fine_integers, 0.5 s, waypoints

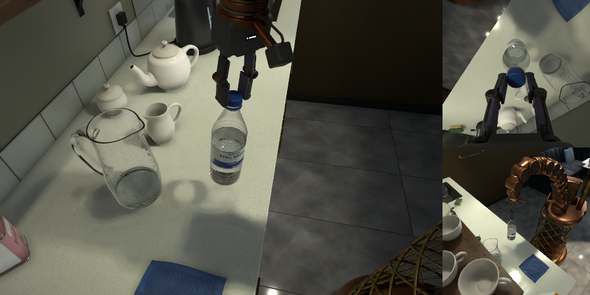R 568 -254 286, 11 -5 -99, 92 38 8, 30. Camera 629 157 584, -6 -69 -72, -99 13 -5
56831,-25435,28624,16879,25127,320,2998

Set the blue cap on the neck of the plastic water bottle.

55583,-24930,21101,30760,6464,-10,0
